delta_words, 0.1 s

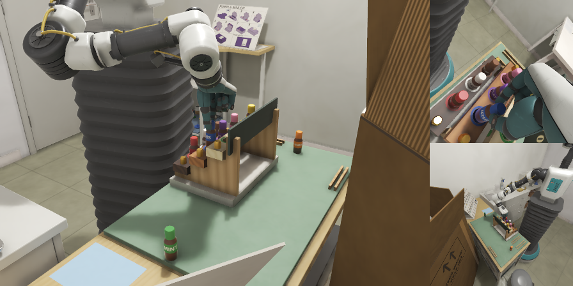R -9 338 812, 0 100 0, 33 0 95, 6, tips 15 31 124, 16 60 126, 7 45 63, -10 42 56, -22 42 51. Base. Camera 513, 0 43 90, 100 0 0

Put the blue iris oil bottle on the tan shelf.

R down 9 tipaway 0 close 6t501511497i502489497m500499500r500500500l500500500 B500500500
